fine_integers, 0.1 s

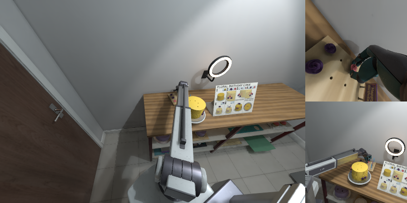R 679 -564 888, -8 -24 -97, 95 -31 0, 20, tips 15 29 122, 24 63 123, 6 65 122, -8 29 71, -16 30 61. Base. Camera 25 131 1655, 62 -33 -71, -47 -88 0
67902,-56397,88788,24098,17437,-3144,1992,1491,2901,12170,2383,6255,12285,609,6530,12243,-806,2899,7065,-1603,2986,6069,0,0,0

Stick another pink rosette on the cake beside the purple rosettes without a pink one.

67867,-56403,89829,24097,17436,-3148,497,1592,3956,11869,2298,5773,12192,604,5991,12108,-806,2799,6662,-1542,3014,5931,13,-5,1
